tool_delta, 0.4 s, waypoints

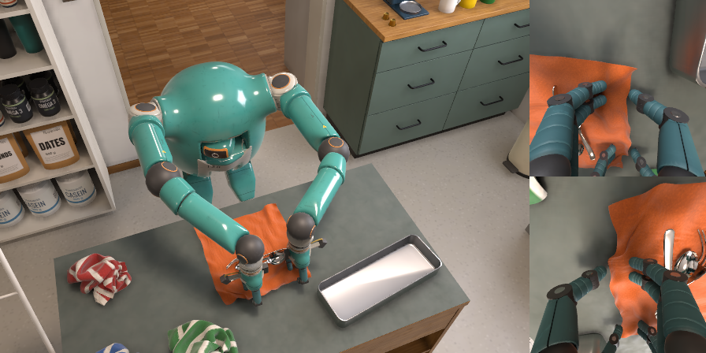R -43 1221 623, 0 100 1, -32 -1 95, 31, tips 0 -24 145, 12 24 147, -12 23 146. L 85 1220 687, 0 100 0, 33 0 -95, 31, tips 0 24 145, 12 -23 147, -12 -24 147. Base. Camera 2101, -1 76 66, 100 1 0

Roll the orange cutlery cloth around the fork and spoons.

R500500502500500500501t500500500i500500500m500500500 L500500503500500500501t500501500i500500500m500500500 B500500500
